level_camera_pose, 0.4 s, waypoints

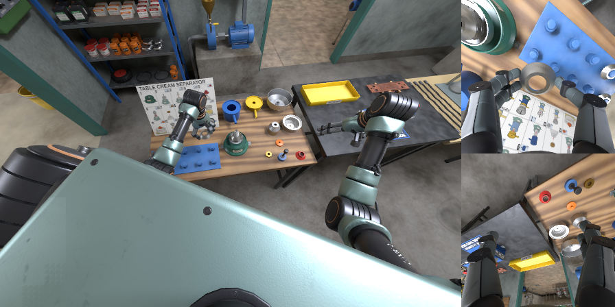R 447 536 355, 7 96 26, -96 0 28, 126, tips 0 -75 146, 12 74 147, -12 74 147. L -136 672 456, 1 100 1, -78 1 -62, 52, tips 0 35 145, 12 -35 146, -12 -35 147. Base. Camera 843, 0 89 45, 100 0 0
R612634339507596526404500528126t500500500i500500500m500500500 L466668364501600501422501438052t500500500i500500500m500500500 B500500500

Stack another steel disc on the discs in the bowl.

L505663370501600501422501438038t500489498i500508499m500508499
